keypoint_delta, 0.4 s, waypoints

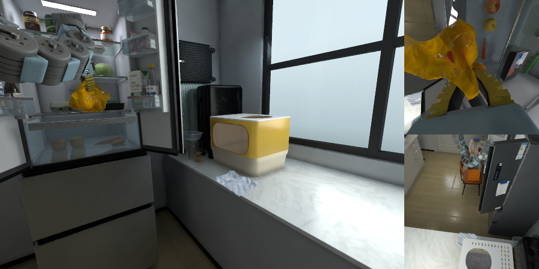R -547 -72 917, -15 85 50, -75 -42 50, 0. Base. Camera 1191, -1 18 98, 100 3 0

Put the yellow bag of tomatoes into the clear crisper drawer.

R433506564496504494495498504 B500500500
